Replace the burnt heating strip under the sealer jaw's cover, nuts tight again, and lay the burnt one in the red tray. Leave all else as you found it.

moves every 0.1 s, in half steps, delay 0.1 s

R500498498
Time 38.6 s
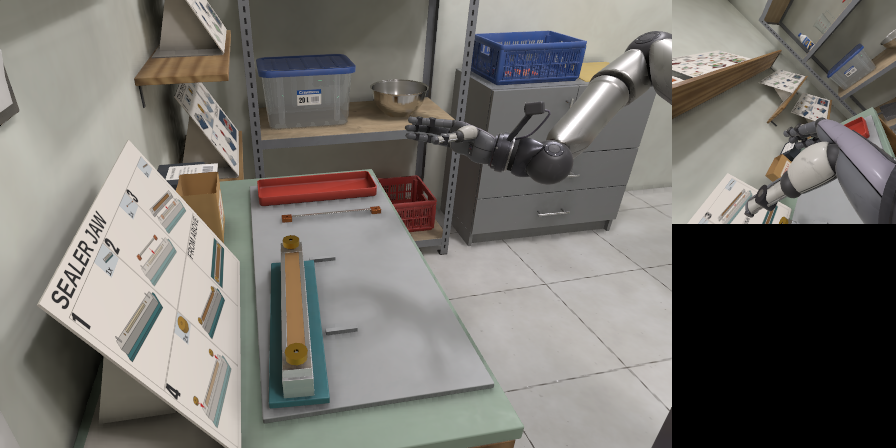C530 R535568440404485477476504597081t513490603i518589604m503590605r489590602e636546465

B504499495
B514495484
B527490468
B540484452
B550480440
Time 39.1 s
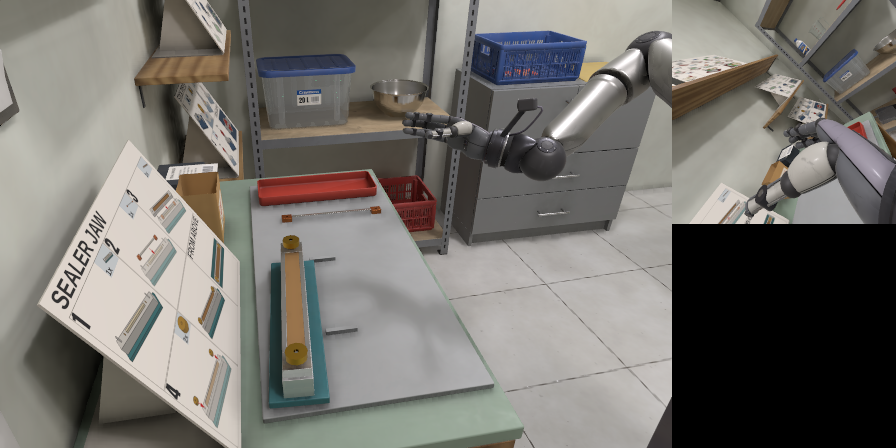C530 R531568448402485485484504599081t513490603i518589604m503590605r489590602e634546465

B556477432
R498500498 B559476429
B558476429
B554478434
B546481443
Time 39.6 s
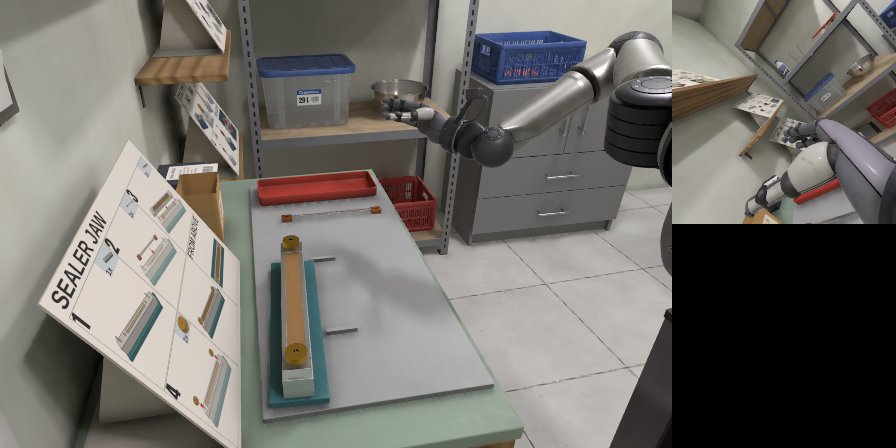C530 R522568475402485509509504600081t513490603i518589604m503590605r489590602e627546466

B536486457
B523491472
hold
hold
hold
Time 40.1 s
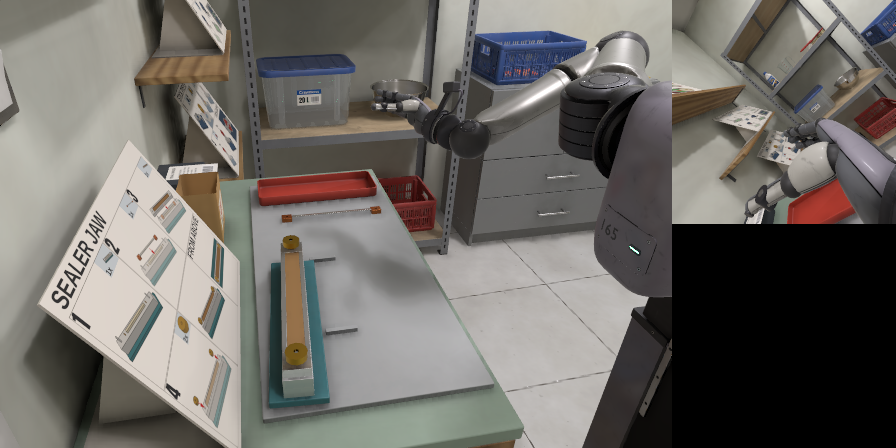C530 R520568485403485518518504598081t513490603i518589604m503590605r489590602e624546467

hold
hold
hold
hold
hold
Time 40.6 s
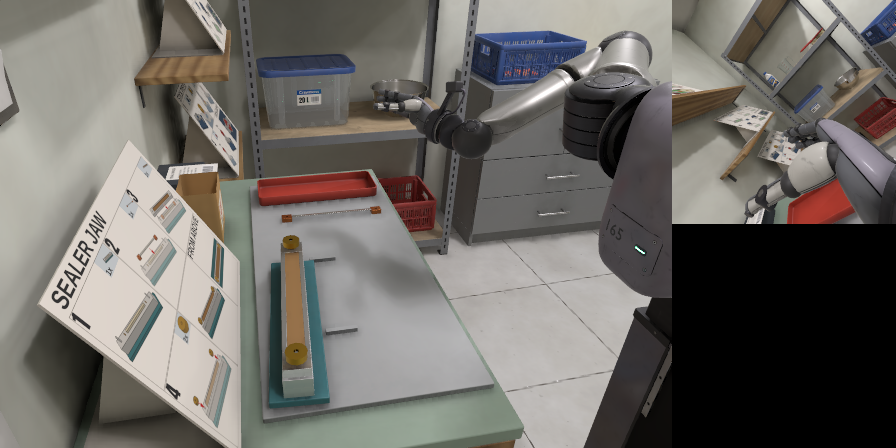C530 R521568485403485518518504598081t513490603i518589604m503590605r489590602e624546467

R500500498
R498510498e500510500
R498526498e500528500
R498546498e500544500
R498560498e498558502
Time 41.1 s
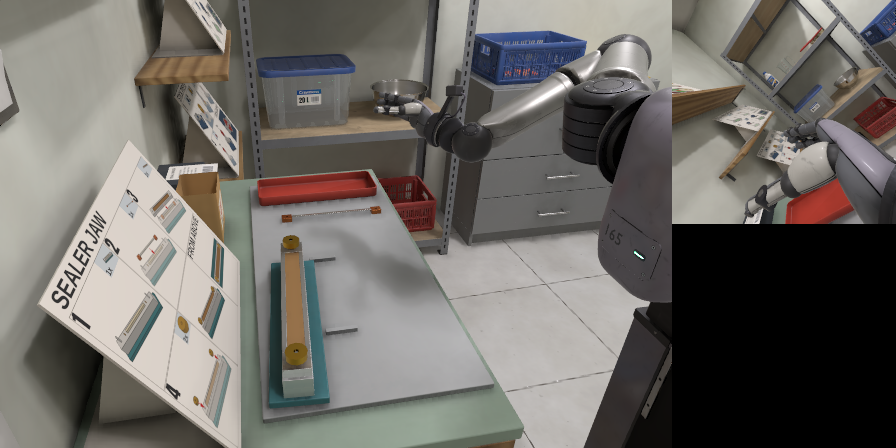C530 R521572485403485518518504598081t513490603i518589604m503590605r489590602e624549467

R498570498e495564503
R498564498e498560502
R498558498e500558500
R498546498e505554497
R498532498e507544497
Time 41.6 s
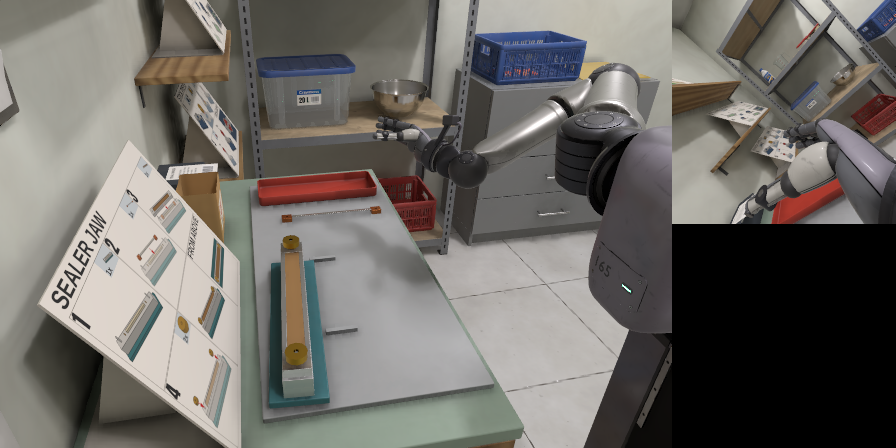C530 R521585485403485518518504598081t513490603i518589604m503590605r489590602e624562467

Re504522499
hold
hold
hold
hold
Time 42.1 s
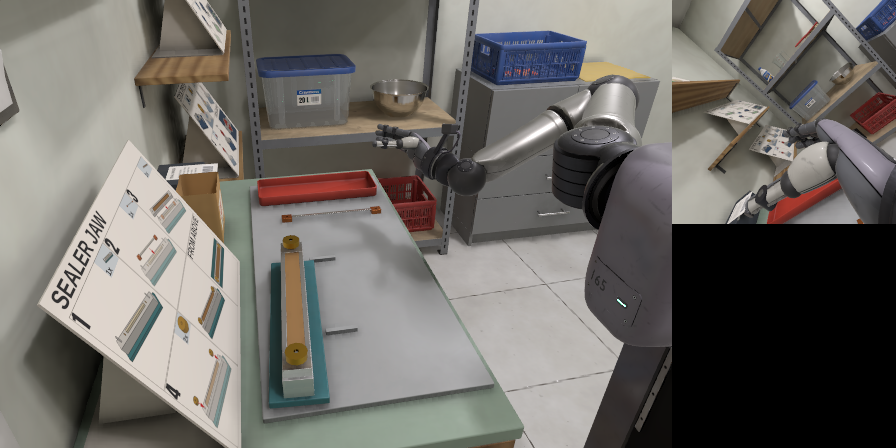C530 R521587485403485518518505598081t513490603i518589604m503590605r489590602e624565467

hold
Rr500498500
Ri501500500m501500500r500479500
Ri502500500r501453487
Rm502500500r502449465
Rr502466454
Rr501489468
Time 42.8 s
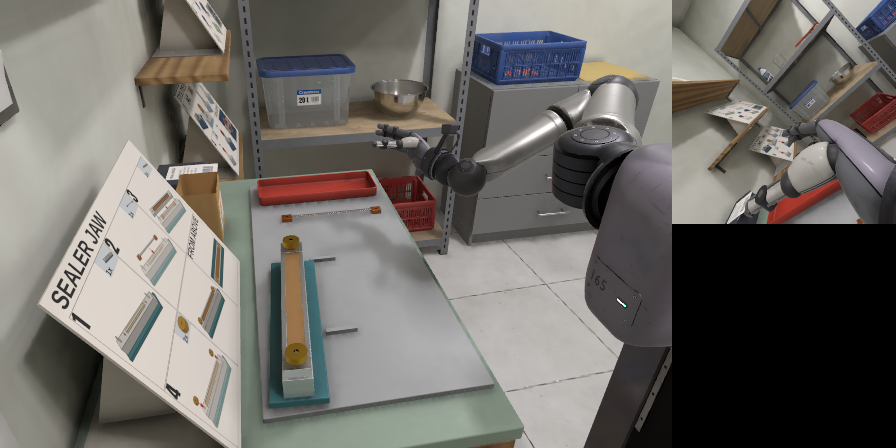C530 R521587485403485518518504598081t513490603i520589604m505590605r491535572e624565467

Rr501498485
Rr500500495
hold
R497500495498500502500
R489504494489498505500
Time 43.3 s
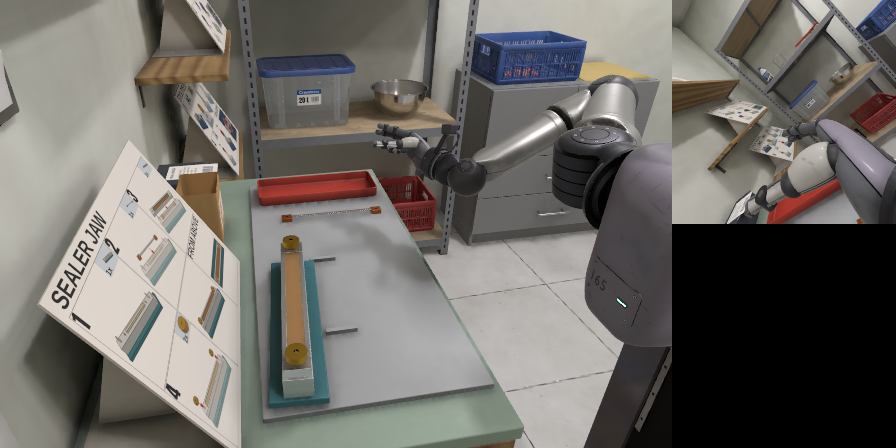C530 R521587485403485518518505598081t513489603i520589604m505590605r491534556e624565467

R475510488478496511500
R462516484465492515500e465516517
R447522476454490522500e450520525
R432526468442490526500e435528529
R419530456431488530500e419532531
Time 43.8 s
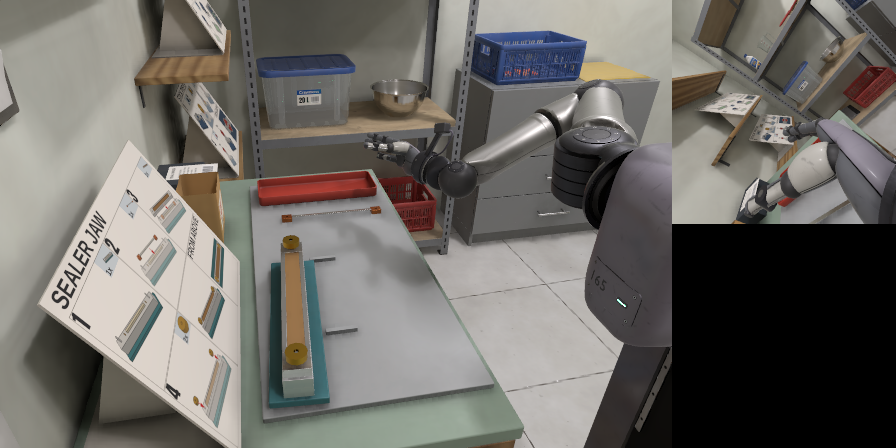C530 R513590482404478518511530595081t513489603i520589604m505590605r491534555e617568471

R407530444420488533500e405530531
R397528429410488534500e389526526
R390524409402488532500e376520521
R386520391397488530500
R387512371395490527500
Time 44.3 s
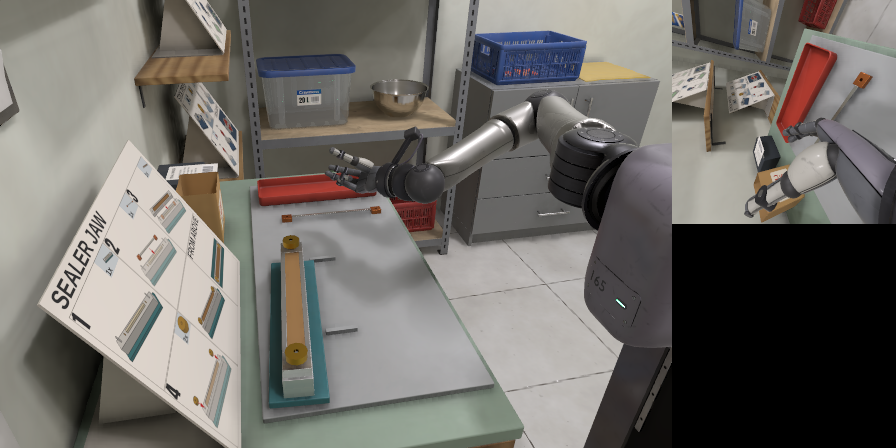C530 R495595470409469526492577564081t513489603i520589604m505590605r491534555e599573476

R394504351394492521500
R405494335393496513500
R419484321396498505500
R436476311401502500500e360446450
R457470306408504493500e370430437
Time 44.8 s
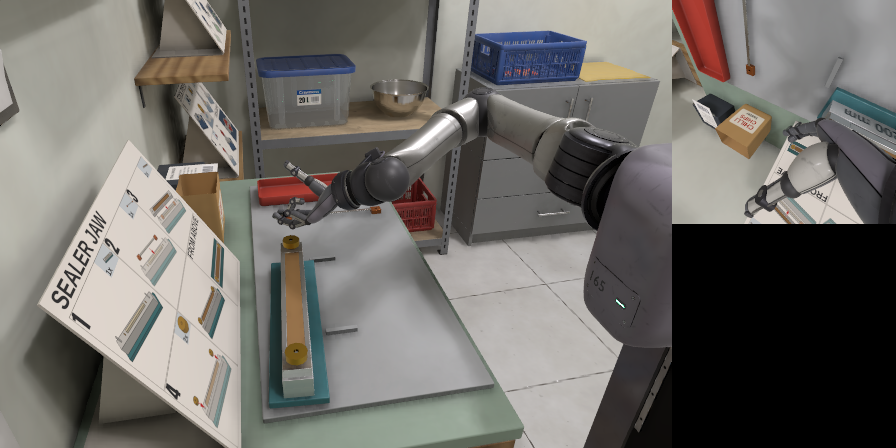C530 R474596439411483543479598494081t513489603i520589604m505590605r491534555e569571474

R481464307415508488500e384420425
R502462314424512483500e401414417
R521462323432516480500e417412413
R536464335441518477500e433410405
R550468352451520477500e451412408
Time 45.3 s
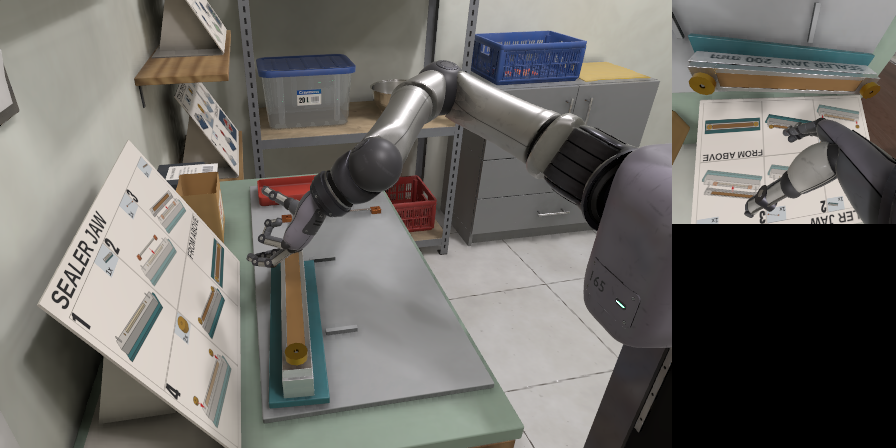C530 R471590401415518550484581443081t513489603i520589604m505590605r491534555e544556458

R557472369459522476500e465416408
R561476385467524479500e476424414
R560480404473524480500e485434421
R556484419480522485500e494444430
R550488436484518488500e498454441
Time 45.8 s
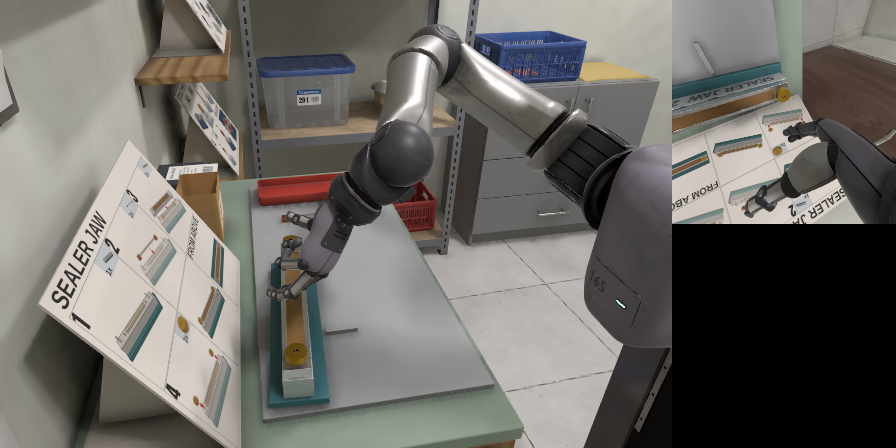C530 R484586375430545555483564425081t513489603i520589604m505590605r491534555e536536437

R539492451489516490500e503462454
R529494468493510493500
R517496480497506495500
hold
hold
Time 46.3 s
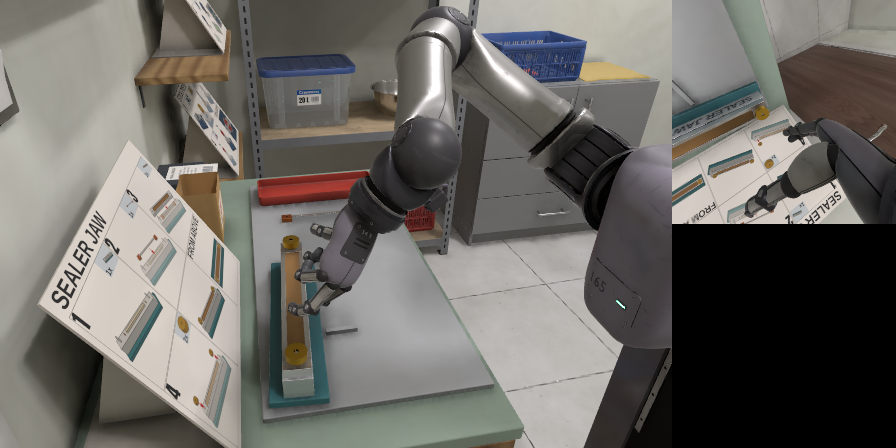C530 R490585368436551557481561423081t513489603i520589604m505590605r491534555e536531430

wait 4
R502500498
hold
hold
R501504496491504495500t500507501i500490501m500493500
R497508493482510487500t500512501i500486501m500488500
R491520493463518475500t500512501m500488500
R485530490449526462500t500505500i500496500m500495500
R481538489436532454500t500504500i500498500m500495500
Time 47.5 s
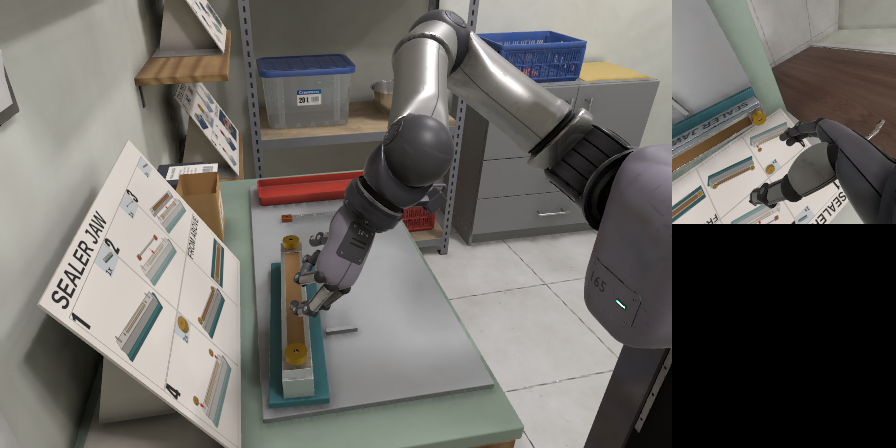C530 R489587367442560555481556419066t513500605i520576605m505579605r491534555e535533432

R479540489430534450500t500511500i500494500m500495500r500500499
R477544491427536449500t500503500i500499500m500497500r500499500
R479546491427534449500t500512500i500495500m500494500r500500499
R481552493432532452500t500496500i500502500m500501500r500500501
R483554493441528459500t500496500i500502500m500501500
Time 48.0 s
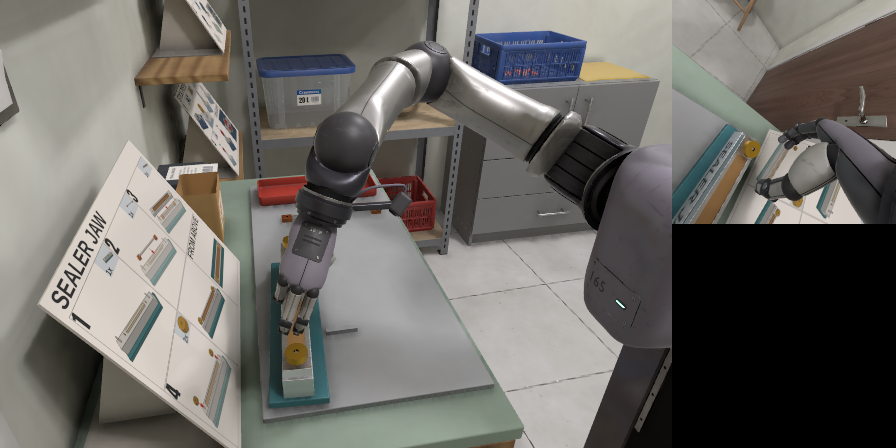C530 R486598364484596521471516406050t513510605i520572605m505572605r491534555e533549443

R489554494462520472500
R495546495
R501530496493504495500
hold
hold
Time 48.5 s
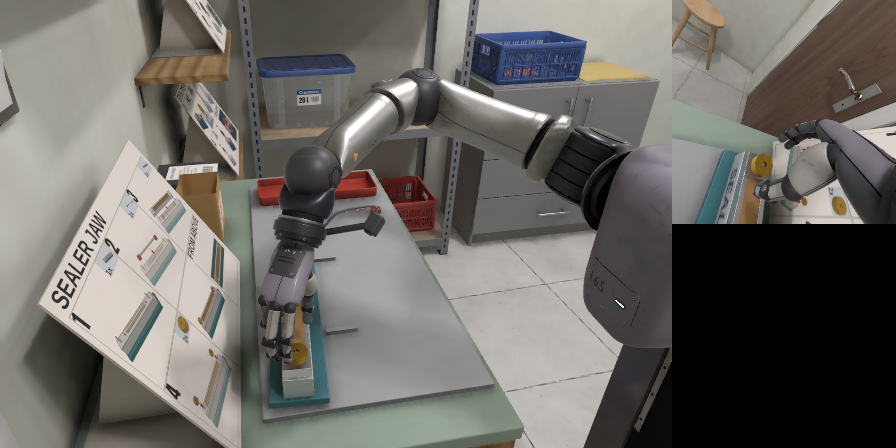C530 R485607363500600500462500408058t513504605i520574605m505574605r491534556e533556446

hold
hold
R502514498t500508500i500492500m500492500
R504530499t500511500i500489500m500488500
R504538499t500511500i500489500m500488500
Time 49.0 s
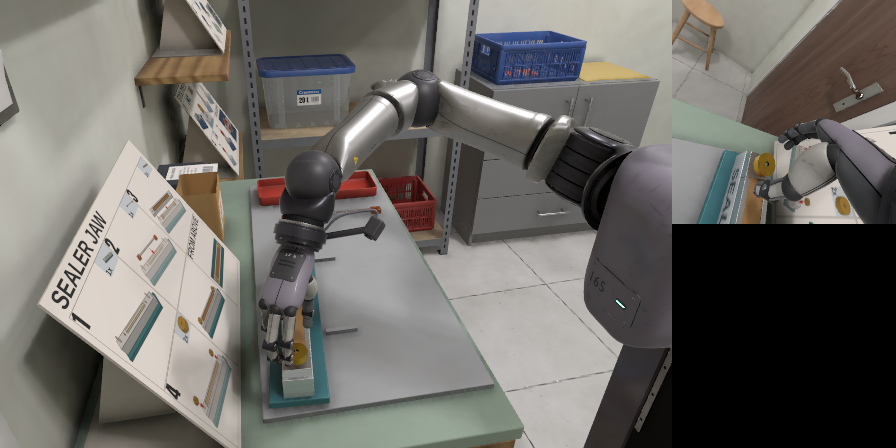C530 R485608363500600500462500408051t513507605i520571606m505571605r491534556e533556446

R502532498t500510500i500488500m500488500
R502518498t500510500i500495500m500495500
Rt500503500i500494500m500495500
R502502498t500504500m500499500
Rt500503499i500497499m500497499r500500499
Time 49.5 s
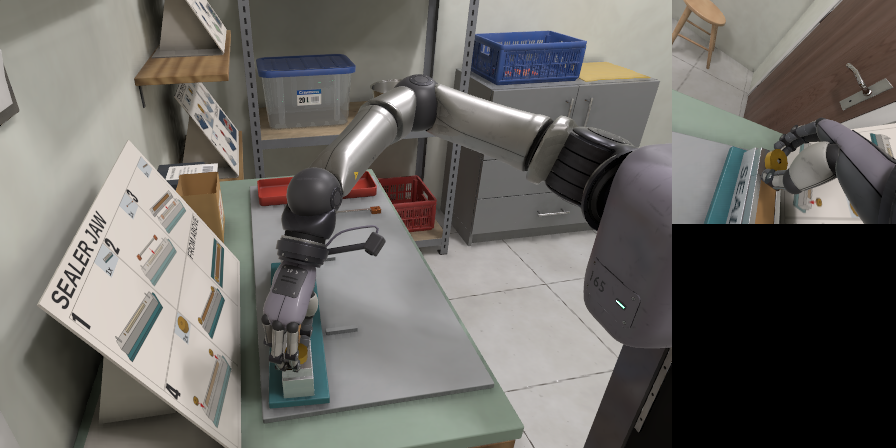C530 R485614363500600500462500408026t513520605i520558606m505559606r491534556e532558446

Rt501511497i499494498m500494498r500500498
R502500498502498500500t501517495i499491498m500491497
R502500498500494500500t502517495i499491498m499490497r500500497
R502500498500486500500t502518494i499490497m499489496
R500500498500474500500t502518494r500500498
R500498498500458500500t502519494m500489496r500500498
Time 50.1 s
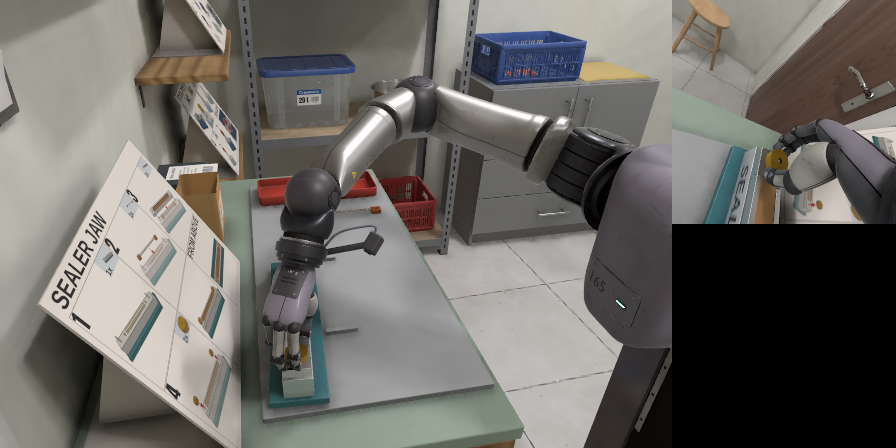C530 R485614363500600500466500406022t513522604i520555605m505558605r491534552e532559446

R500500500502426500500r500500498
R500498500502394500500t500518495i499492498r500500498
R500500500500366500500t498514496i499493498m500492497r500500498
R502498500498352500500t498516495i499492498m500491497r500501498
R502498498498346500500t498517495i498491498m500490497r500501498
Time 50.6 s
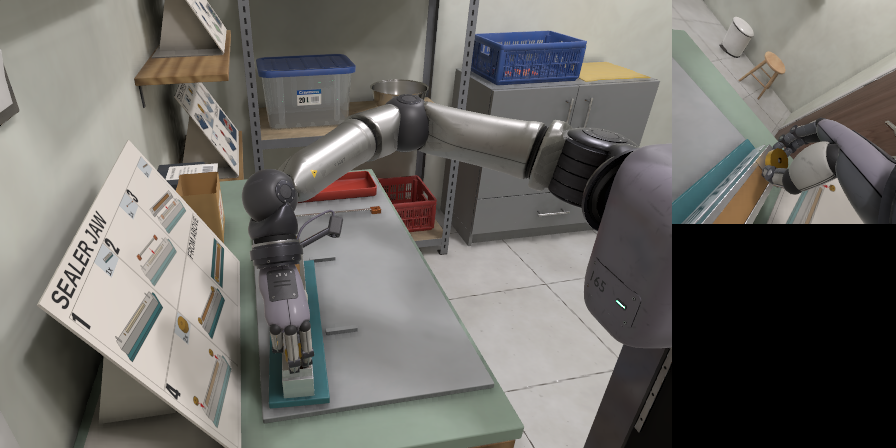C530 R485614363500600501539501408021t515523604i520555605m505557605r491534549e525566435

R500498498498344500500t498518494r500501498
R500500498500342500500
R500500498500342500500t498516495r500501499
R503500496502342500500t497515496i499492498m501491497e498474362
R501498496502342500500t497514496i500493498m501492497e509454380
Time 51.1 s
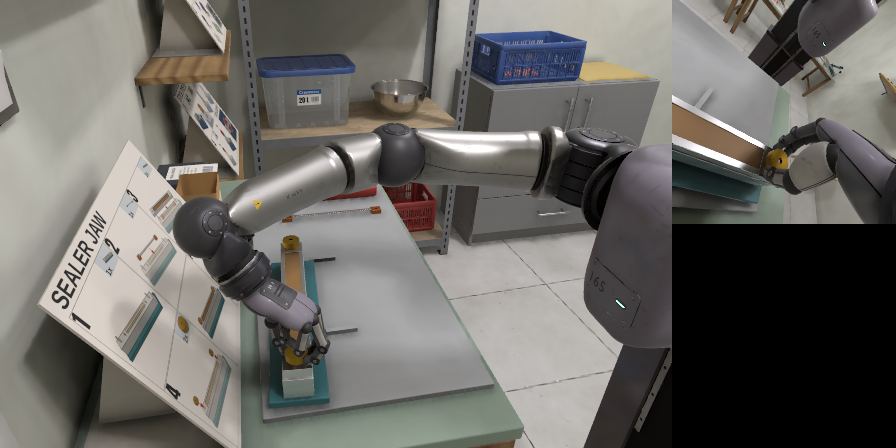C530 R485614363500600499599500483021t514522604i519555605m504557605r491536547e519567412

R501498496502342502500t497513496i500494498e517434410
R501498494502342502500t497512497i499496499m500494498e524418431
R501498496504342503500t496512497m500494498e528408458
R501498496504342503500t496514496i499494499m500493498
R502498498504342503500t496514496i499493498m500492497
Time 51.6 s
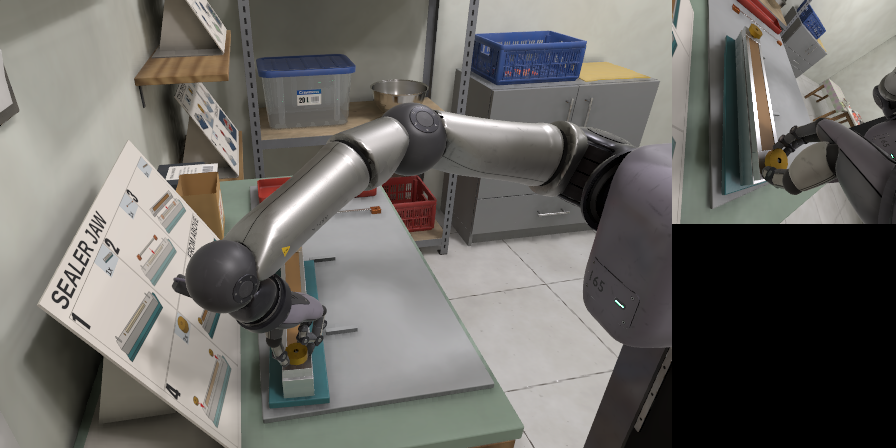C530 R484614363500600499549501587022t514522604i520556605m506557605r491536547e523551393

R503498496502342500500
R502498498502342500500t497513496
R503498496500342500500
R505498497500342502500
R505498497500340502500t498515495
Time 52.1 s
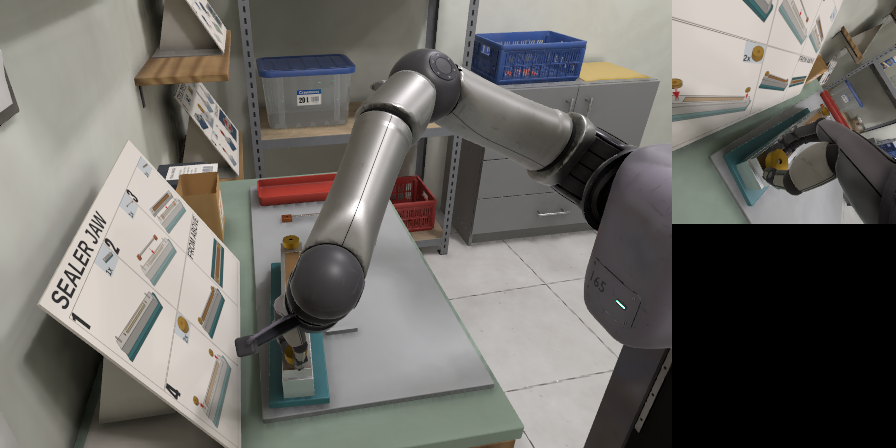C530 R484614362501600500444500583022t512522604i520555605m506557605r491536547e527538405

R506498499500340502500t499517495i499493498m499491497
R506498499500340500500t499518495
R506498499498342500500t500519494i498493498m499490497
R506498501498344500500
R504498501498382502500t500518495
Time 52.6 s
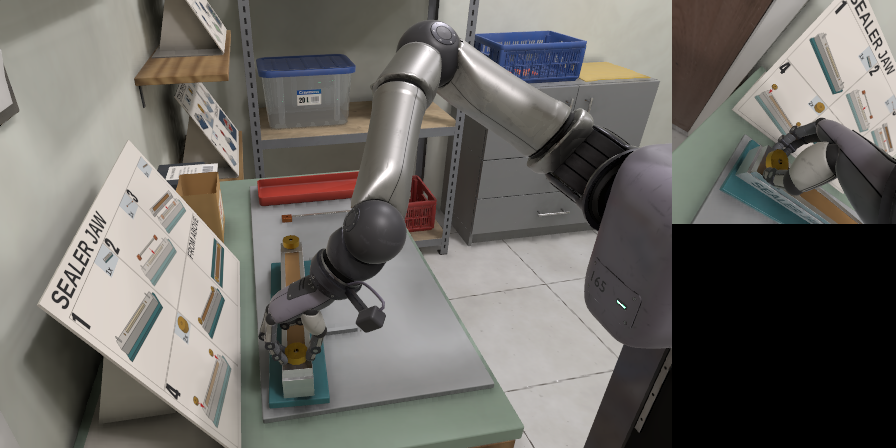C530 R485614362502600501401502486021t512522604i520555605m505557605r491536547e532536429

R502498500497430504500t499517495i499493498
R502498500
Rt498515496i499493498m501491497
Rt498513496i499494498m501492497
Rt497511497i499496499m501493498
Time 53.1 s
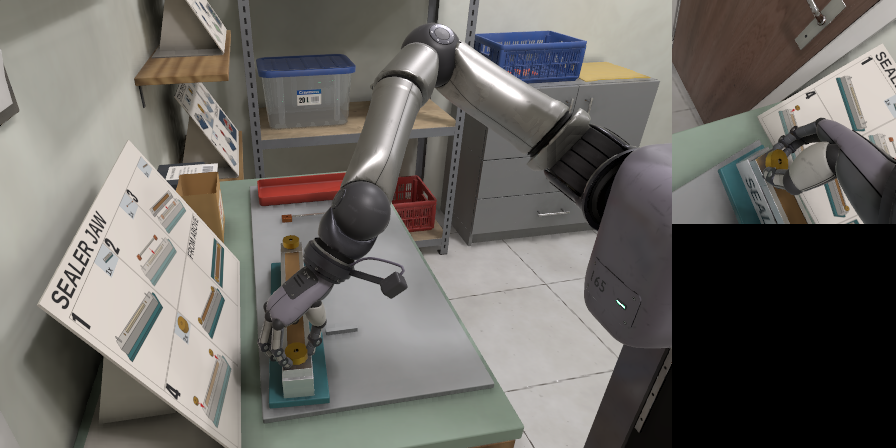C530 R485614362500600500410500457021t513522604i520555605m505557605r491536547e534537435

Rt498507499i500497500m500496499
R502498500500504500500t500501500i500499500m499499500
R502498500500516500500t500499500i500501500m499501500
R502500500500536500500t500498500i500502500m500502500
R500500498500566500500t500497500i499503500m500503500
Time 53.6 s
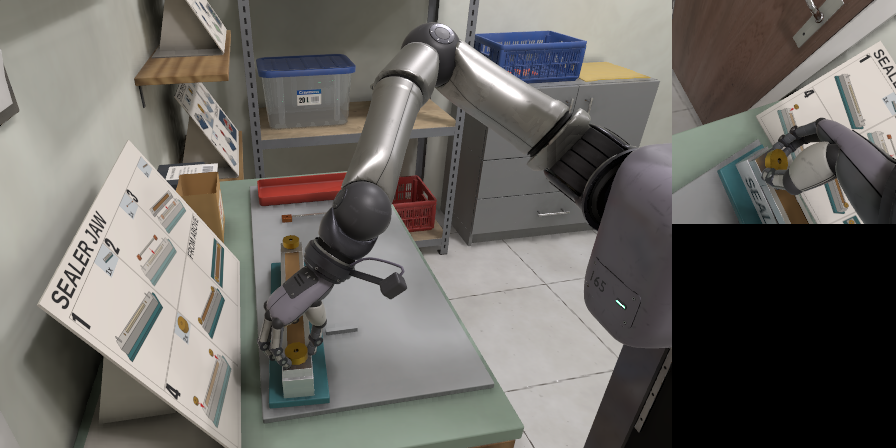C530 R485613362500600500408500461025t513520605i520556605m505559606r491536547e534537435

R500500498500600500500t500494500i499506500m500506500r500499501
R500498498500630500500i499507500r500499504
R500498498502646500500i500505500m500503500
R500498498502654500500m500500499r500499505
R500498498502654500500r500499504
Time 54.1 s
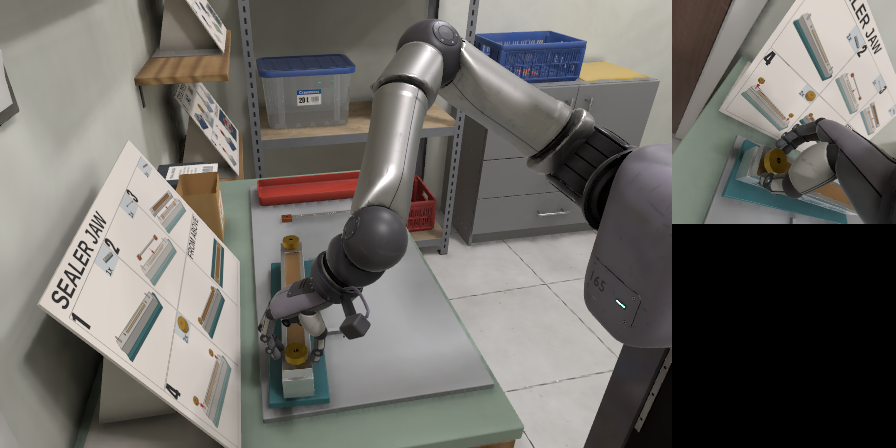C530 R484614363501600500412501548037t513514605i520564606m505564606r491535551e529534414

R502498498502656500500r500499504
R504498499502654500500
R504500499500654500500
R504500499500654500500r500500501
R504500499500654500500
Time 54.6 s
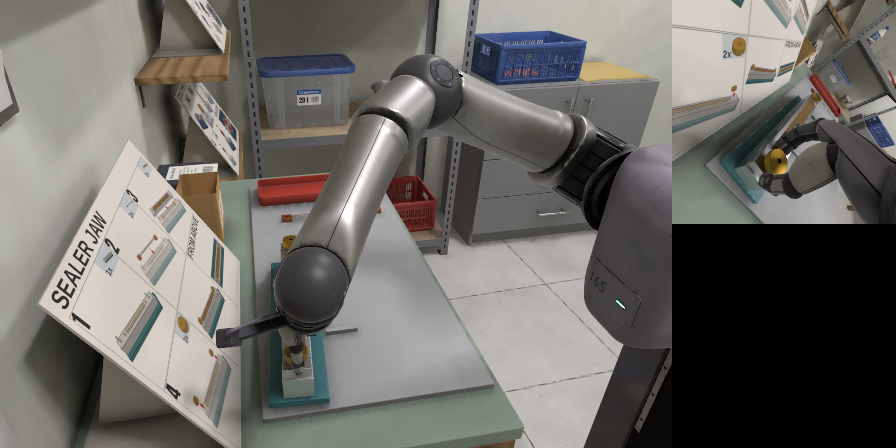C530 R484614363500600499504501600037t513514605i520564606m505564605r491534555e525544396

R502498500502654500500
R502498500502654500500
R502498500500654500500
R504498501500654500500
R504498503500654500500
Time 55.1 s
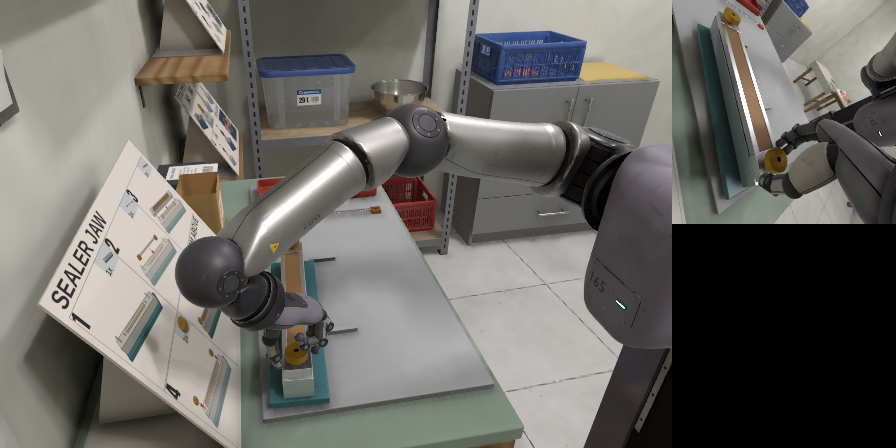C530 R485614363499600499591501542037t513514605i520564606m505564605r491534556e521555394

R504500501500654498500e487512601
R504500501500654498500e495512635
R502498498500656500500e506516656
R502494498500656500500
R502492498498656502500
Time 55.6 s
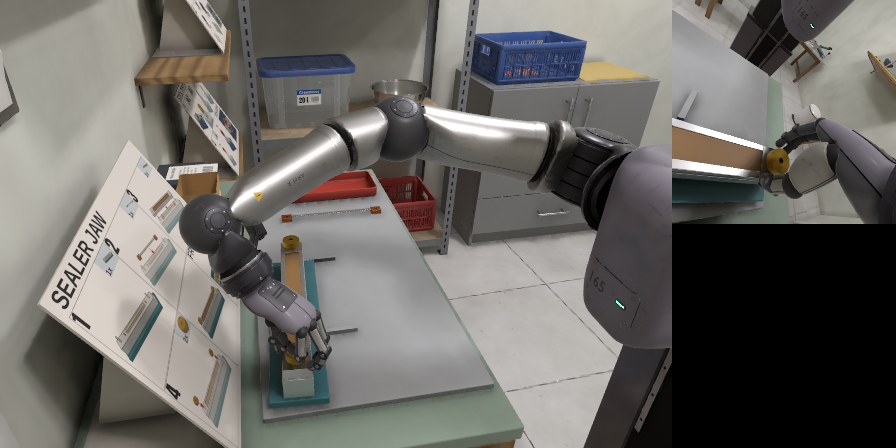C530 R485614363500600502578501438037t513514605i520564606m505564605r491534556e521558419

R505492497498654502500
R505496497498654502500
R505496493498648502500
R505496493495634503500e554390516
R505494495495592503500
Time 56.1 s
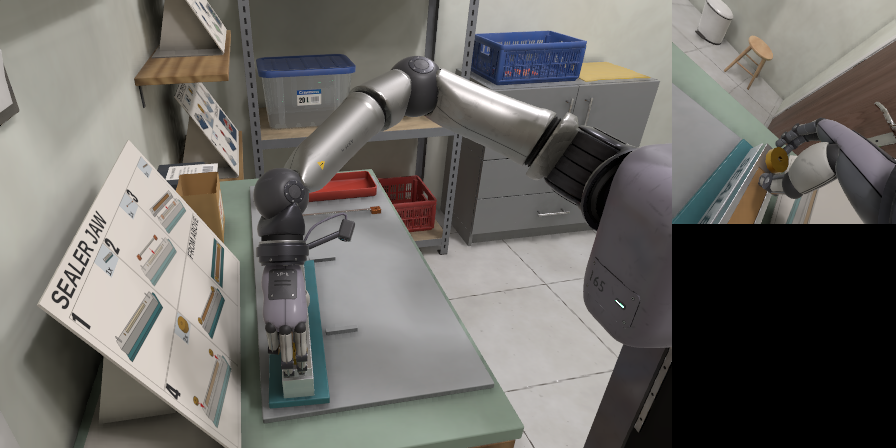C530 R485614362500600502483502401037t513514605i520564606m505564605r491534556e532545437

hold
R502498500498518500500
hold
hold
Rt500501500i500499500
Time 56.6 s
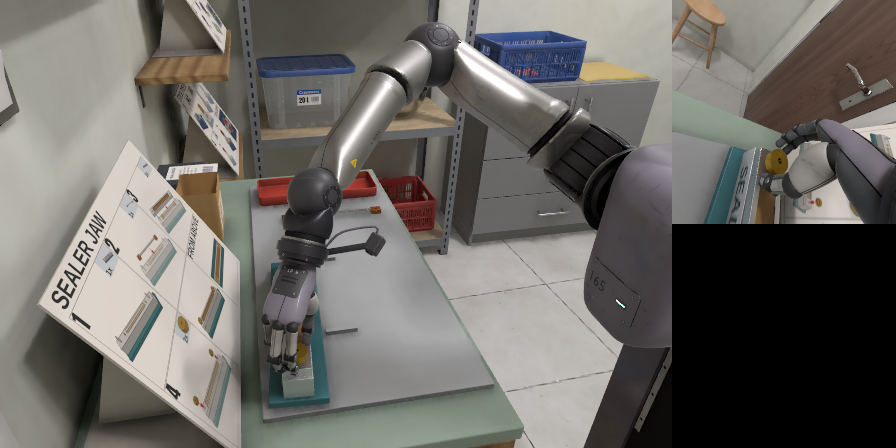C530 R485614363500600500462500408037t513514605i520564606m505564605r491534556e535537436

R500498498500496500500t500505500i500495500m500496500
R500498500500494500500i500494500
R500498500500492500500t500505500i500494500m500496500
R502498498502488500500t500505500i500495500m500496500
R503500496502476500500m500496500
R502500498500460500500t500502499i500498499m500499500
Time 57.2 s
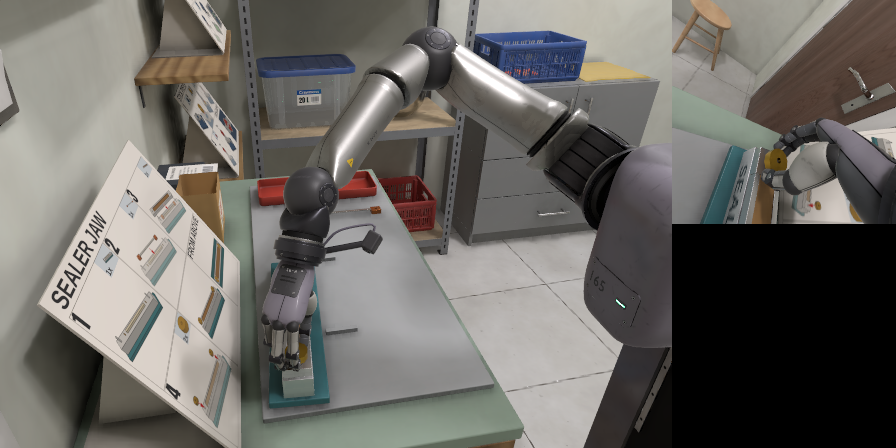C530 R485613363500600500467500406026t513520605i520557606m505559605r491534556e534539437

R500500500500422500500t500508498i500496499m500498499r500500498
R500500502500386500500t501514496i499494498m500496498
R500498500500358500500t500515496i499493498m500494498r500500497
R500498500498346500500t499515496i499492498m500493498
R500498498498342500500t499516495i499490497m500492497r500500498
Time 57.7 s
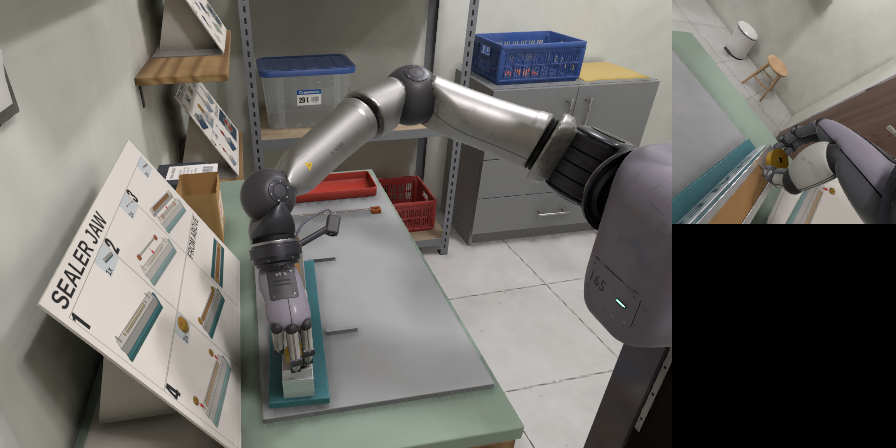C530 R485614363500600501533501406021t515523604i520556605m505558605r491534553e528552435

R500498498498342500500r500500498
R501498496500342498500t499518494i498488496m500489496r500500498
R501498496500342498500i498488497r500500498
R501498496502344500500
R501498496502344500500i499489497m500490497r500501498
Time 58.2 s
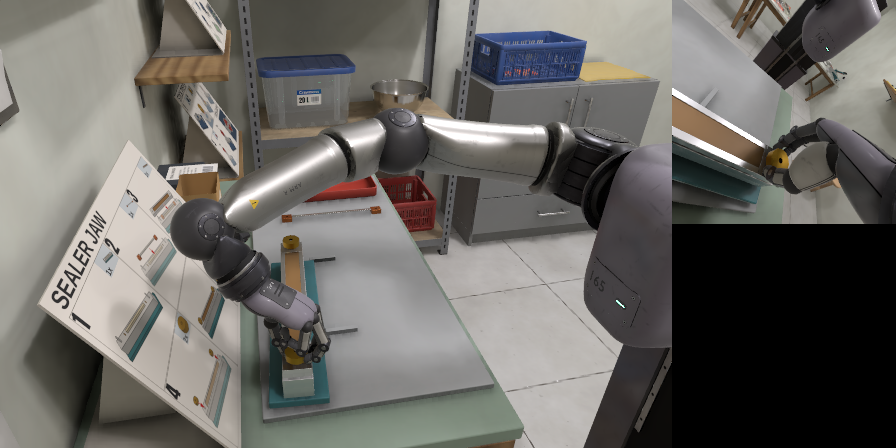C530 R484614363500600499600500499020t514523604i520555605m505557604r491534550e519561404

R501496494502342502500e515464421
R501496494502342502500t498516495i499491498m500492498r500501498e523430439
R501496496504342503500t498514496i499493498m500493498e529410464
R503498496504342501500t498512497i498493498m500494498r500501499
R503498496504342501500t497509497i499494498m500495498r500501499
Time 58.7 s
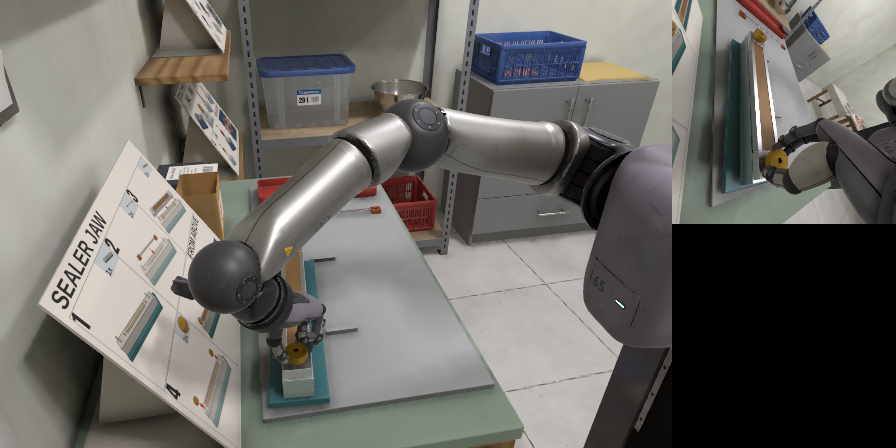C530 R484613363500600499545501589021t514523604i520555605m505557605r491535548e523550393

R503498496502342500500t497507498i499495499m500496499
R502498498500342502500i499496499
R505498497500342502500t498511497i499495498m500495498
R505496497500342502500t499515496i499493498m500493497
R504498499500340500500t500516496
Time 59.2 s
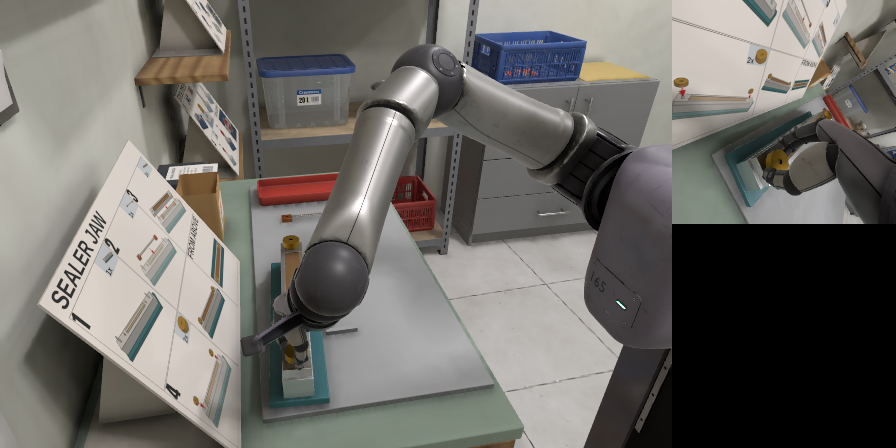C530 R484613362500600500440500580021t513522604i520554605m505557605r491536547e528537405

R504498499500340500500t500519494i499492498m499492497
R504498499500342500500t501520494m499491497
R506498501500342502500t500518494m500492497
R504496501500350502500t500517495
R504496501497390504500t500516496i499494498m500493498
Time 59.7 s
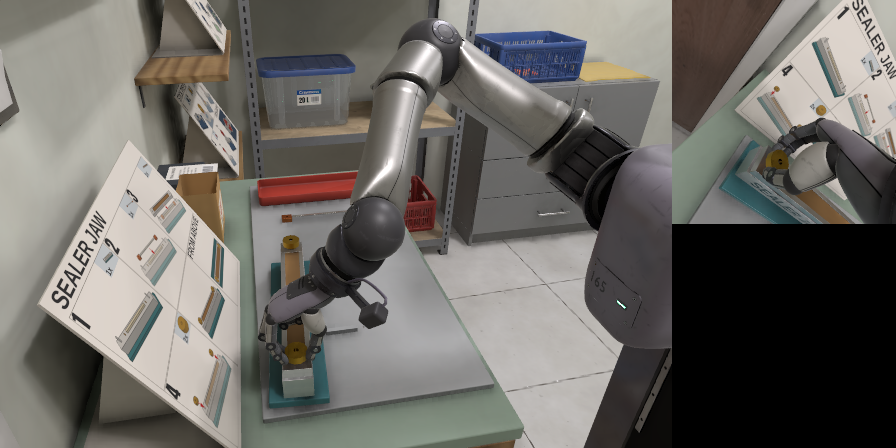C530 R485613362501600501402501481020t513522604i520554605m505556605r491536547e533535429

R502496500t499514496m500494498
Rt499513496i499495498
Rt498510497m500495498
R500498500500498500500t498509498i499496499
Rt499512497i499494499
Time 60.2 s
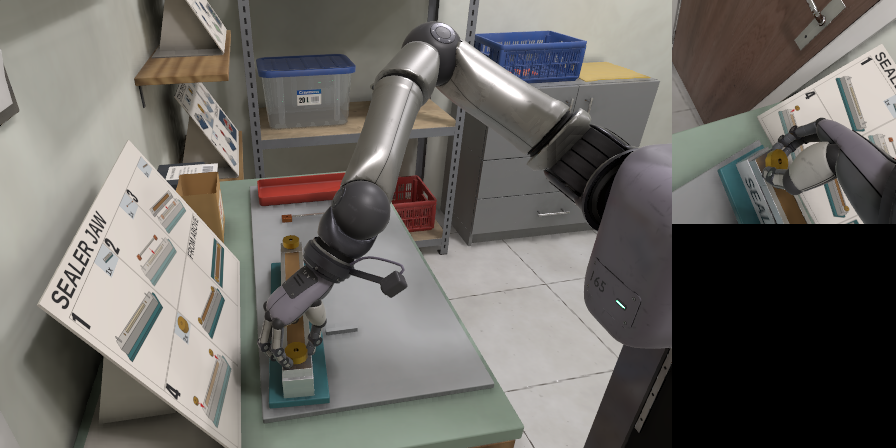C530 R485613362500600500410500456021t514522604i521554605m506557605r491536547e534537435

Rt499517495i498492498m499492497
hold
R500498500500502500500t500509498i499496499m500496499
R500498500500506500500t500499500i501500500m501500500
R500498500500520500500t500498500i501502500m501502500
R500498500500540500500t500497500i500503500m500503500
R500498498500572500500t500496500i500504500m500504500
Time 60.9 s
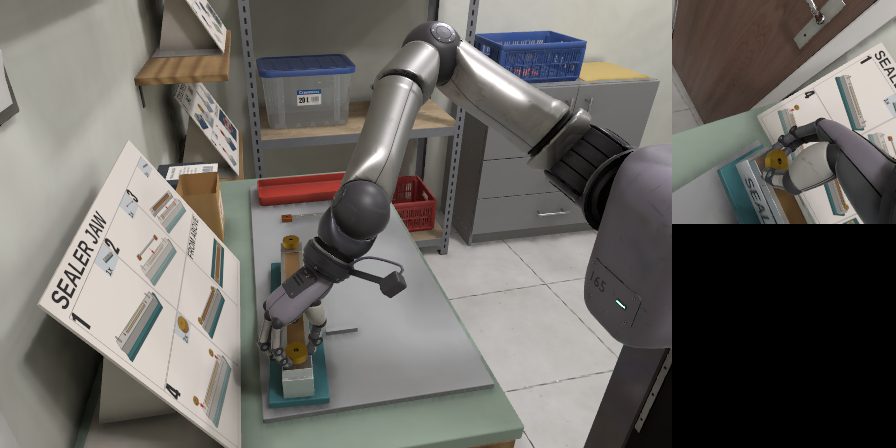C530 R485613362500600500408500461025t514520604i521556605m506558605r491536547e534536433

R500498498500608500500t499494500i499508500m500505500r500499502
R500498498500636500500t499496500i499508500r500499504
R500500498502650500500i499505500r500499504
R500498498502654502500r500499505
R502500498502654500500r500499504
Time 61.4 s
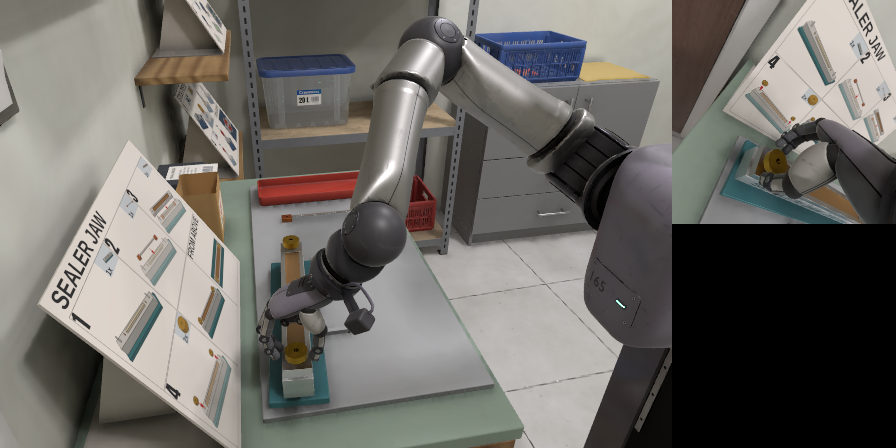C530 R484613363501600499409501541037t513515604i520565605m506564605r491535551e530533413

R504500499502654500500r500499504
R504500499502654500500
R504500499502654500500
R504498499500654500500
R504498501500654500500
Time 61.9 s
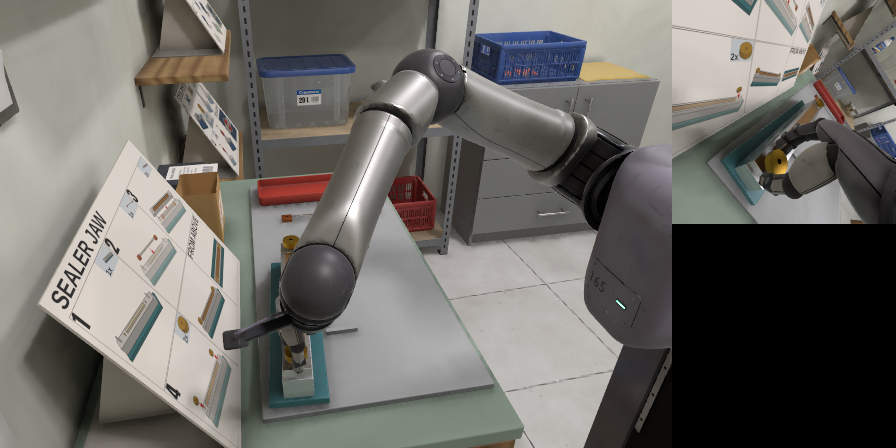C530 R484613363500600500485500599037t513515604i520565605m506564605r491534555e526541397

R502498500500654500500
R502500500500654498500
R502500500500654500500
R504500501500654500500
R504498503500654500500
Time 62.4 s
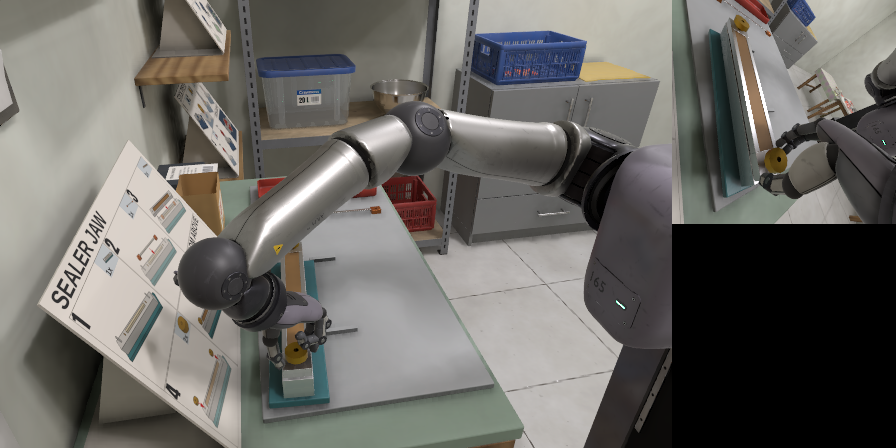C530 R484613362500600499582501558037t513515604i520565605m506564605r491534555e522554392

R504498503500654498500e488512611
R504498501500656498500e494518643
R502496498500656498500e508512657
R502494498500656500500
R503494496498656502500
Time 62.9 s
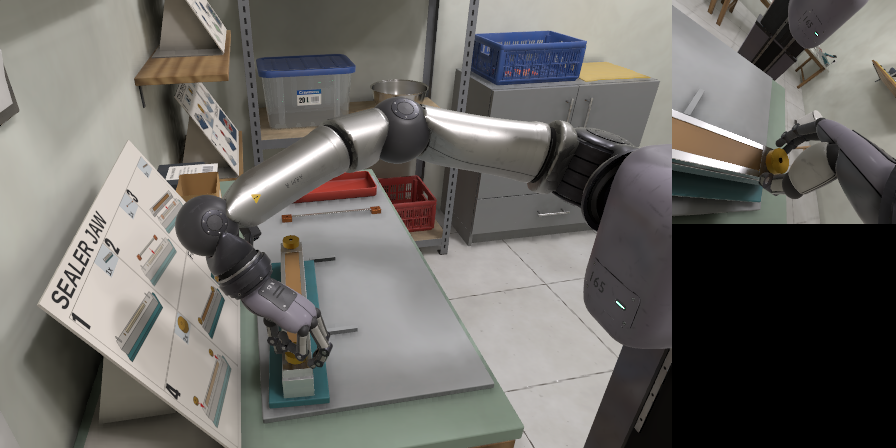C530 R484614363500600501583501444037t513515604i520565605m506564605r491534555e521557420

R505494497498656502500
R505496495498652502500
R505496495498648502500
R505496493497626504500
R505494495496584501500
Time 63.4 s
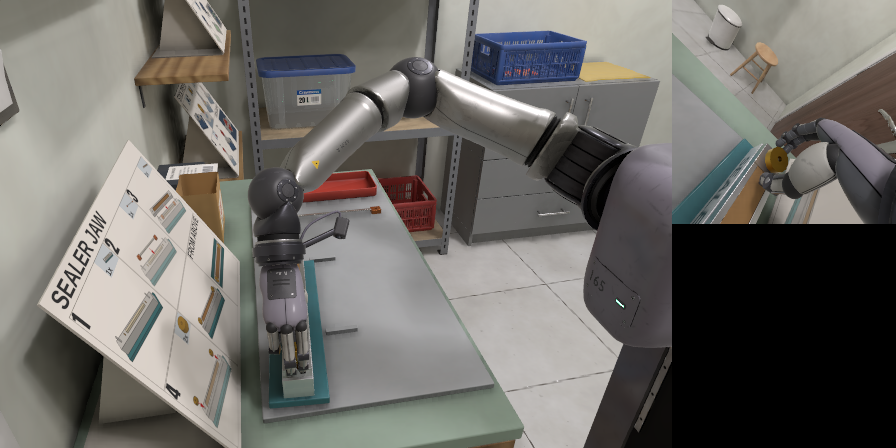C530 R484614363500600502488502401037t513515604i520565605m506564605r491534555e532543437

hold
R502498500
hold
hold
R502498498502498502500t500502500i500497500m500498500
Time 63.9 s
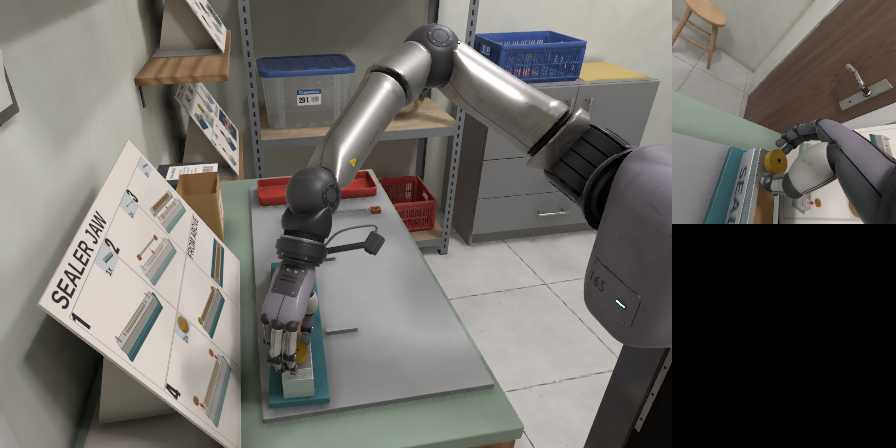C530 R485613363500600500462500407037t513515604i520565605m506564605r491534555e534538436

R502498498502494502500t500505500i500495500m500495500
R502500498500492502500i500495500
R500500500500488500500t500504500i500495500m500495500
R500500498500478500500t500504500i500495500m500496500
R500500500500460500500
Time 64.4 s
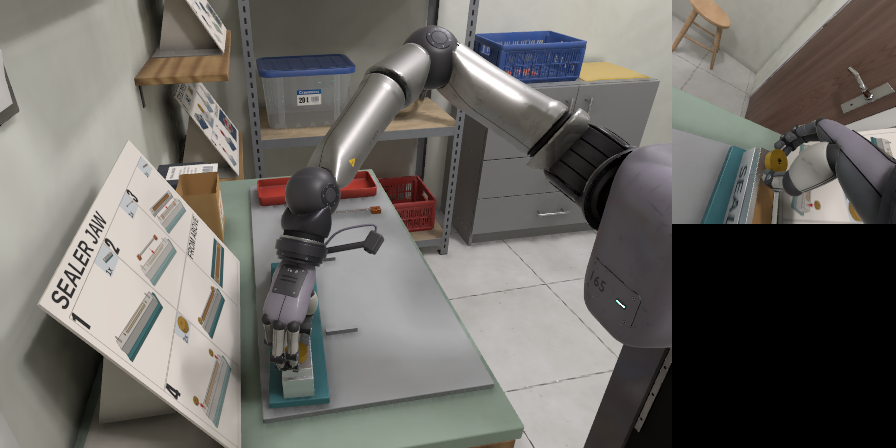C530 R485613363500600500467500406027t513519604i520559605m506558605r491534555e534540437

R500498498500422500500t500504499i500498499e469568502
R502500500500386500500t500512497i499495498m499495498r500500498
R500500500500358500500t500519494i499491497m499492496
R500498500500346500500t500519494m499491496r500500497
R500498498498342500500t499519494i499489497m500489496
